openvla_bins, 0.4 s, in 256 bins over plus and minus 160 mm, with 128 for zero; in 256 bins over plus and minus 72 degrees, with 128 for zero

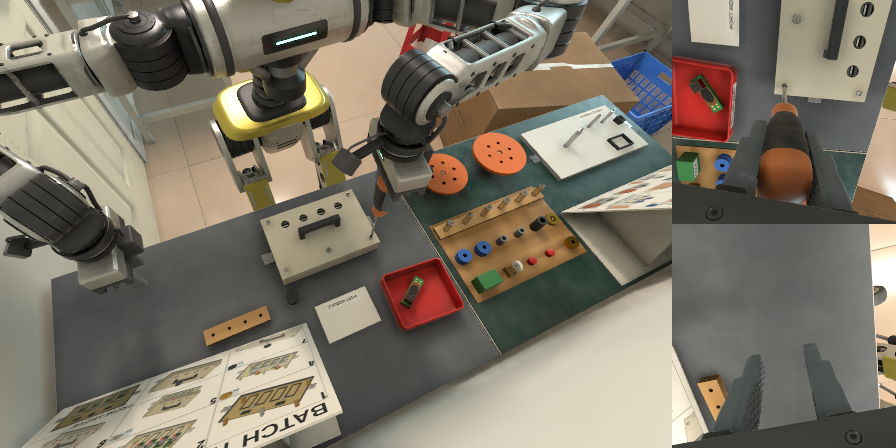R -333 81 552, -5 48 88, -40 -81 42, 32. L 80 -47 539, -4 47 88, -28 -85 45, 29. Base. Camera 1451, 5 -48 -88

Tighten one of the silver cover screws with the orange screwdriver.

128 128 128 128 128 128 75 128 129 128 124 171 208 3 128 128 128
